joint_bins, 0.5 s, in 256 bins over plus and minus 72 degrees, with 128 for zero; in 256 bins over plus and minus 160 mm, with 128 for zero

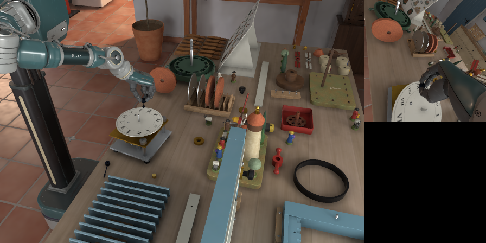R joints 109 54 -127 119 70 -33 32, 491 -103 970, 0 0 -100, 73 69 0, 8, tips 15 34 124, 24 58 125, 6 57 125, -10 43 56, -22 42 51. Torso joints 734. Base. Camera 888 -1004 1622, -21 76 -62, 97 25 -2

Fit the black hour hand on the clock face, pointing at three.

125 139 137 138 101 94 186 0 128 128 128 128 128 128 128 128 128 128 128 128 128 128 128 128 128 128 128
